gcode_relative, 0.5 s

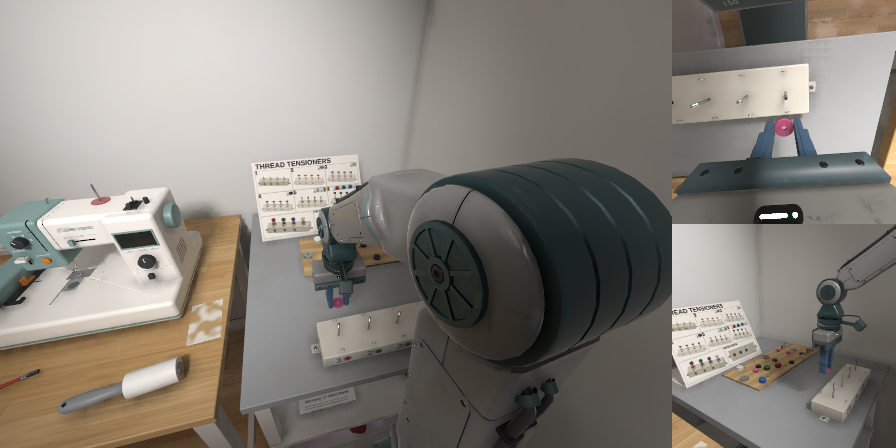R 395 25 131, 1 0 -100, 2 100 0, 27. Base. Camera 9 128 633, 79 -20 -57, -25 -97 0

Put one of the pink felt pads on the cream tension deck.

G91 G1 X-26.8 Y4.2 Z-16.3 A0.0 B0.0 C0.0 S0.0
